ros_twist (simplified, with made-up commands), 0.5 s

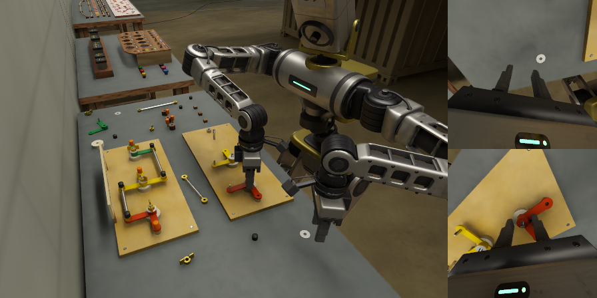R 332 61 904, 0 0 -100, 52 85 0, 37. L 321 320 947, 1 0 -100, -61 -79 0, 39. Base. Camera 738 610 1496, -41 -71 -58, -86 51 -1

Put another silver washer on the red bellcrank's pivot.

right_twist: {linear: {x: 0.000, y: -0.002, z: 0.062}, angular: {x: 0.00, y: 0.00, z: 0.00}}
right_gripper: {position: 0.037}
left_twist: {linear: {x: -0.002, y: -0.002, z: -0.006}, angular: {x: 0.00, y: 0.00, z: 0.00}}
left_gripper: {position: 0.039}
cmd_vel: {linear: {x: 0.000, y: 0.000}, angular: {z: 0.000}}
